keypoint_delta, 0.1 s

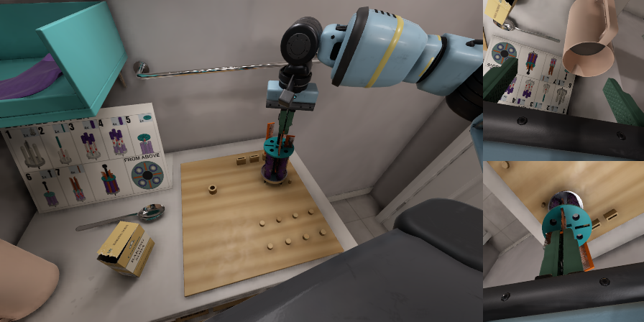R 116 303 425, 0 100 3, -99 -1 13, 3. L -421 201 37, -16 90 39, -93 -1 -37, 110. Base. Camera 562, 0 71 70, 100 0 0

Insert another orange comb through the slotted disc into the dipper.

R500528501496500501504500499 L500500500 B500500500
